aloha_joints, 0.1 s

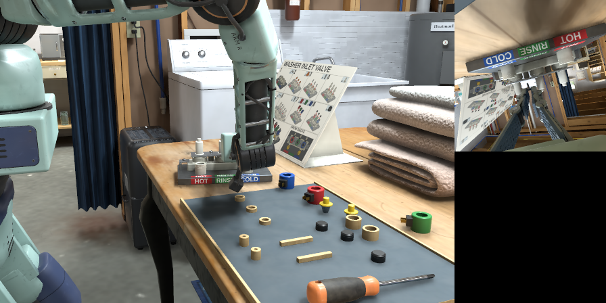R joints 34 80 37 105 71 44 9, 499 268 853, 19 97 -17, -98 19 0, 8. Torso joints 374. Camera 160 -765 1112, 28 93 -25, 96 -29 0
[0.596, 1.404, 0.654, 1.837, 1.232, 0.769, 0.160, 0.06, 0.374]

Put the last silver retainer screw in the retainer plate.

[0.587, 1.416, 0.661, 1.832, 1.242, 0.759, 0.148, 0.04, 0.374]
